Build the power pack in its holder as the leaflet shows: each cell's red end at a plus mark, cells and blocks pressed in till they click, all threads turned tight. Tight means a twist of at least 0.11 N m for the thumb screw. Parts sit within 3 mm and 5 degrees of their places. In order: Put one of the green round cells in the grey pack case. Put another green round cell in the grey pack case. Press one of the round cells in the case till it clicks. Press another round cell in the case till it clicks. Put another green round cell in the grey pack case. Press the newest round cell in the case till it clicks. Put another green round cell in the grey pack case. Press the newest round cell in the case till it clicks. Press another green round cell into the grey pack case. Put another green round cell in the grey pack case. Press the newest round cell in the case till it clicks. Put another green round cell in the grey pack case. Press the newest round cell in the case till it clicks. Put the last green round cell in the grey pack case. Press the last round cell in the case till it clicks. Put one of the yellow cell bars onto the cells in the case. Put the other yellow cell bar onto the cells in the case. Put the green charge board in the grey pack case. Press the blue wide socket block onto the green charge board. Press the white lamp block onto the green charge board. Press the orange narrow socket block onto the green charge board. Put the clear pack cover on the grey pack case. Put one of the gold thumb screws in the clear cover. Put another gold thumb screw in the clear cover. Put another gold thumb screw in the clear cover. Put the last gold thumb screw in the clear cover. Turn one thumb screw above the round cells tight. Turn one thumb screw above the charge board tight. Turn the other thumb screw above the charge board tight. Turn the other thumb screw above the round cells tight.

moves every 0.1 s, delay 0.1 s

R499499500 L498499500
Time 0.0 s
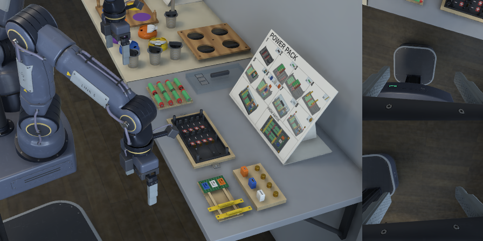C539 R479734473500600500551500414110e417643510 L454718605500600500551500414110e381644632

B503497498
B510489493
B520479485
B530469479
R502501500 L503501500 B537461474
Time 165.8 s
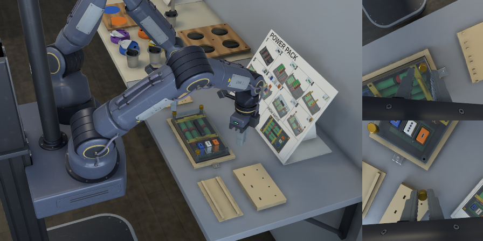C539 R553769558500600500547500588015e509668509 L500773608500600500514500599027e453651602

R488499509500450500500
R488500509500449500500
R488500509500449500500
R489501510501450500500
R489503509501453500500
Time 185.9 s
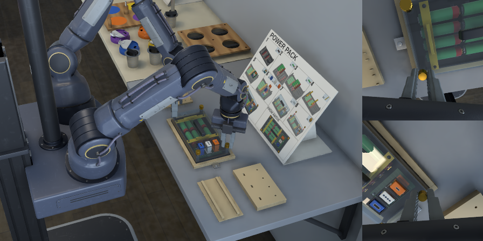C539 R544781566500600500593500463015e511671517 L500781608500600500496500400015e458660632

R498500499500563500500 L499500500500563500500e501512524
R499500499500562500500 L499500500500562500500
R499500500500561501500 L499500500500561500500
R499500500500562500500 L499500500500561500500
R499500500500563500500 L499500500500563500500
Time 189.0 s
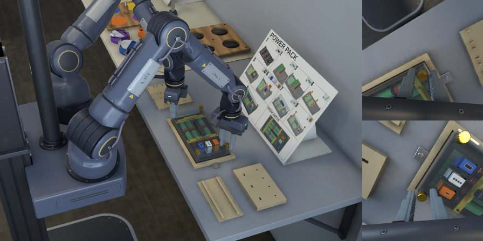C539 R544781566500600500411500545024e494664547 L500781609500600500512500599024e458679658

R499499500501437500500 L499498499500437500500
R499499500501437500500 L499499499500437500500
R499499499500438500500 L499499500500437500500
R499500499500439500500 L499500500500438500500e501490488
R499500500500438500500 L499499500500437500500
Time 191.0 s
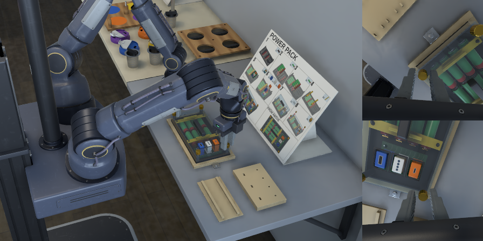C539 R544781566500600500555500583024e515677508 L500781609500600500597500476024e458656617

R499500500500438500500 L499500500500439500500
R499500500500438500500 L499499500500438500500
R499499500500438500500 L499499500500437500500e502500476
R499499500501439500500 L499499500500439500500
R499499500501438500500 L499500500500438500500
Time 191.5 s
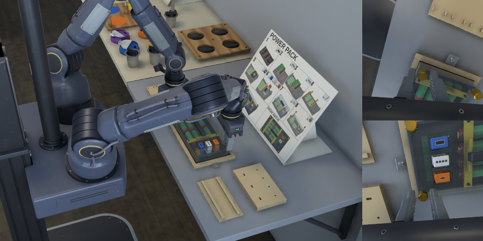C539 R544781566500600500460500592024e518683504 L500781609500600500572500569024e459655607

R499500500500442500485 L499500500501443500485
R499499500500463499500 L499499500501463500500
R499499500500486499500 L499499500
hold
hold
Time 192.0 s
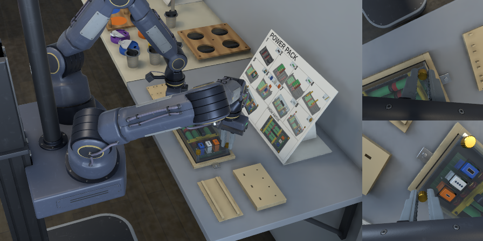C539 R544781566500600500412500547015e520687500 L500781608500600500514500599015e459656596

hold
R499499500500504500500 L498500500500504500500
R499500500500525500500e500499502 L498500500500525500500
R499500500500548500500 L498500500500548500500
R499500500500561500500 L498501500499561500500
R499500500500562500500 L498501500499562500500
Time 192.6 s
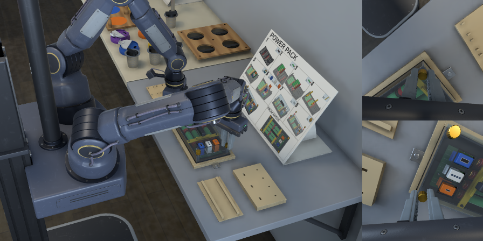C539 R544781566500600500433500574015e519685501 L500781608500600501547499588015e459655600

R500500500500561500500 L499500501500561500500
R500500499500561500500 L499500501500562500500
R500500499500563500500e495491510 L499500501500564500500
R500500499499564500500 L499500501500563500500
R500500498499563500500 L499500501500562500500
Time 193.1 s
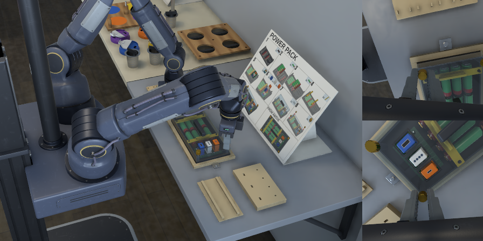C539 R544781566500600501536499593015e516679507 L500781608500600500600500496015e458655614

R500500498499562500500 L499500501500562500500
R499500498499562500500 L499500501500562500500
R499500498499562500500 L498500500500561500500
R499500498499563500500 L498500500500562500500e500509526
R499500498500562500500 L499500500500561500500
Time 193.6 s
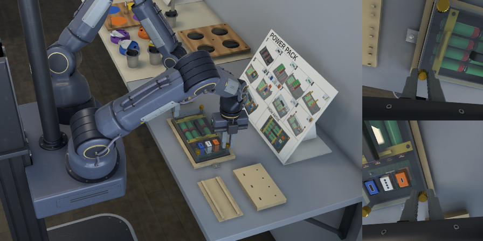C539 R544781566500600500600500506015e512673514 L500781608500600500539500408015e458658626

R499500498500562500500 L499500500500562500500
R498500499500562500500e493494514 L499500500500562500500
R498500499500563501500 L499500500500563500500
R498500499500563501500 L499500500500563500500
R498500499500562501500 L499500500500562500500
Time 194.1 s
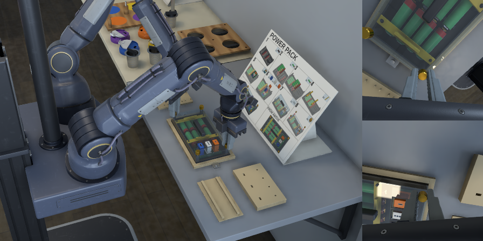C539 R544781566500600501539500408015e507667523 L500781608500600500427500432015e458664640

R498500500499562500500 L499500500500562500500
R497500500499561500500 L499500500500561500500
R497500501500562500500 L499500500500561500500
R498500501501562500500 L499500500500562500500
R498500501500563500500 L499500499500563500500e500516519
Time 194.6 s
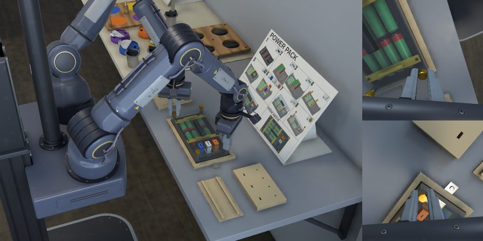C539 R544781566500600500444500417015e503665532 L500781609500600500403500525015e458669647

R498500501500562500500 L499500499500562500500
R499500501500562500500 L499500500499562500500
R500500500500561500500e491501519 L499501500499562500500
R500500499500560500500 L499501500500560500500
R500499499500555499500 L499500499500555500500
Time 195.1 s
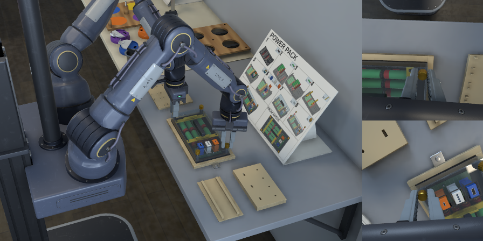C539 R544781566499600500401499515016e497664543 L500781609500600500480500598016e458676656

R500499500500546499500 L499500499500546500500
R500499500500532499500 L499500499500532500500
R499499499500521500500 L499500499500521500500
R499499499500510500500 L499500499500511500500
hold
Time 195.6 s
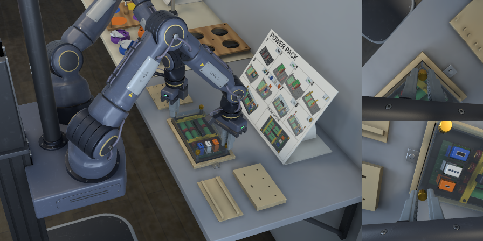C539 R544781566500600500436500577015e493665550 L500781609500600500550500586015e458680659

hold
R499499499500500500510 L499500499500500500510
R499499499500500500509 L499500499500500500509
hold
hold
hold
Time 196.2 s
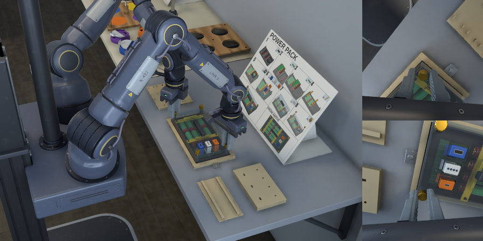C539 R544781566500600500438500579016e493665550 L500781609500600500553500585024e458680659

hold
R499499500500499500500 L500498500500499500500
R499496500500492500500 L500495500500492500500
R499491500500483500500 L499491500500483499500
R499486499500468500500 L499486499500468499500e494489496
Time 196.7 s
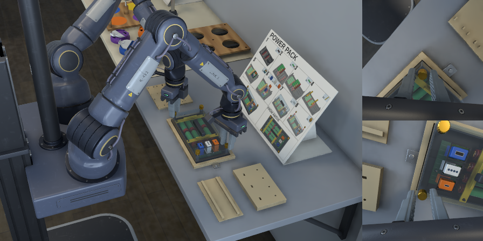C539 R544780566500600500432500574024e493664550 L500780609500600500547500588024e458680659

R498482498500455500500 L500483500500454500500
R497485498500448500500 L503485501500447500500
R495489498500445500500 L505489501500444500500
R493494497500444500500 L505493502500444500500
R492495497500443500500e508496475 L506496502500443500500
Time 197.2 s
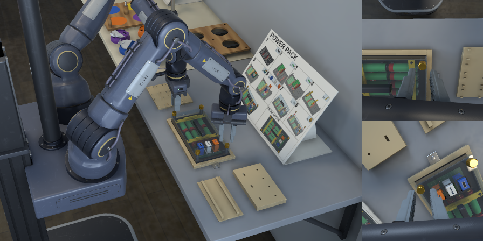C539 R542774566500600500400500498024e493660540 L501774609500600500463500593024e454672655

R492496497500444500500 L506497502500444500500
R493497496500444500500 L506497502500443500500
R492498496500443501500 L506497503500443500500
R491498497500443501500 L507498503500443500500
R492498497500445500500 L507499502500445500500e504495489
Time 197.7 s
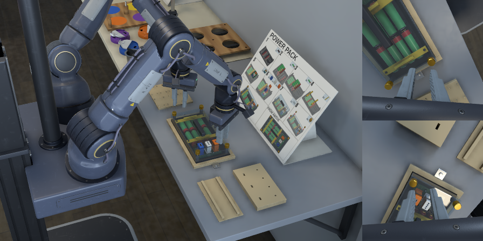C539 R539772564500600500450500413024e496658528 L505772611500600500402500518024e454666648

R491499497500445500500 L507499502500444500500
R492500497500444500500 L507499502500444500500
R491500496500444500500 L507499503500443500500
R491500496500445500500 L506500503500444500500
R491499497500443500500 L507500503500443500500
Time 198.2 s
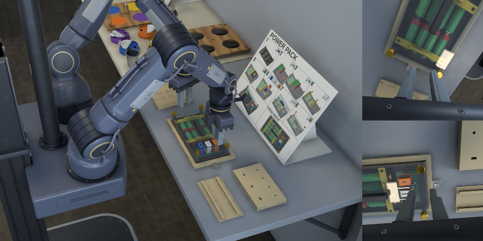C539 R535772562500600500546500411024e499659519 L509772612500600500434500425024e456663641

R492499497500445500500 L507500503500445500500
R492500497500444500500 L507499503500444500500
R491500496500443500500 L507500503500443500500
R491500496500444500500 L507500502500444500500
R491500497500445500500 L506500502500444500500
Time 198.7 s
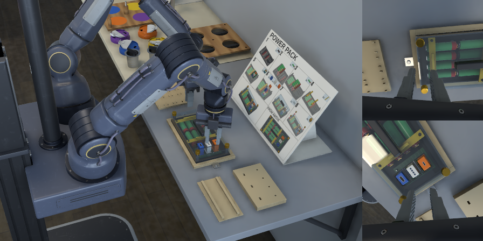C539 R531772561500600500600500492024e502661511 L513772613500600500528500404024e458660632

R491500497500444500500e508509485 L507499503500443500500e506499484
R491500497499445500500 L507499503500445500500e506500485
R491500497500445500500 L507500503500445500500e507501483
R491499497500444500500 L507500503500444500500e507501481
R491499496500444500500 L507500503500444500500e507501481
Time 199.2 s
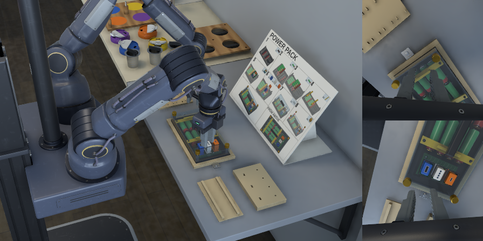C539 R526773559500600500559500580024e504664503 L517773615500600500596500474024e461659622

R492500497500444500500 L507499503501444500500e507502480
R492500497500445500500 L506500503501445500500
R491500497500444500500 L507500503500444500500
R491500497500444500500 L506500503500444499500
R491500497500444500500 L507499503500444499500
